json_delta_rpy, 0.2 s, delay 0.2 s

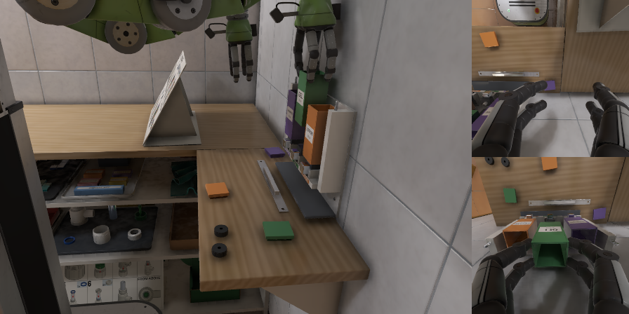R 605 14 294, 11 0 -99, 1 100 0, 51, tips 18 -33 146, 18 33 146, -18 33 146, -18 -33 146. L 481 250 247, 11 0 -99, 1 100 0, 72, tips 18 75 146, 18 -13 147, -18 -13 147, -18 70 147. Base. Camera 344 -684 404, 12 91 -40, 99 -12 2

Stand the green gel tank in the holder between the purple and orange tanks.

{"right": {"position": {"x": 0.3, "y": -0.1, "z": -5.3}, "grip": 0.28}}
